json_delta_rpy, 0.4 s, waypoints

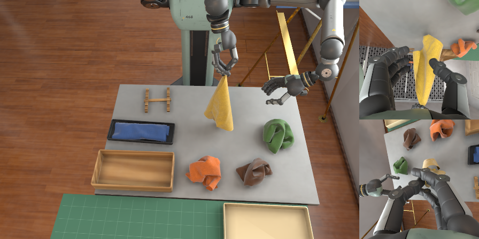R 589 98 1151, 39 23 -89, -7 -96 -28, 0, tips 0 3 142, 23 -6 143, 0 16 150, -23 -3 143. L 555 297 962, 1 -76 -65, 100 1 1, 40, tips 0 30 145, 23 -28 147, 0 -28 146, -23 -28 147. Base. Camera 1269 -16 1870, -54 -6 -84, -5 100 -4

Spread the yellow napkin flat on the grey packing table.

{"right": {"position": {"x": -0.7, "y": 0.2, "z": -0.2}, "rotation": {"roll": -0.2, "pitch": -0.1, "yaw": 0.4}, "thumb": {"thumb_x": 0.0, "thumb_y": 10.5, "thumb_z": -5.8}, "index": {"index_x": 0.0, "index_y": -0.3, "index_z": -0.2}, "middle": {"middle_x": 0.0, "middle_y": -18.5, "middle_z": -7.0}, "ring": {"ring_x": 0.0, "ring_y": -0.6, "ring_z": -1.1}}, "left": {"position": {"x": -0.2, "y": 0.2, "z": 0.0}, "thumb": {"thumb_x": 0.0, "thumb_y": 0.2, "thumb_z": -0.1}, "index": {"index_x": 0.0, "index_y": -0.5, "index_z": -0.1}, "middle": {"middle_x": 0.0, "middle_y": -0.1, "middle_z": -0.1}, "ring": {"ring_x": 0.0, "ring_y": -0.4, "ring_z": -0.1}}}
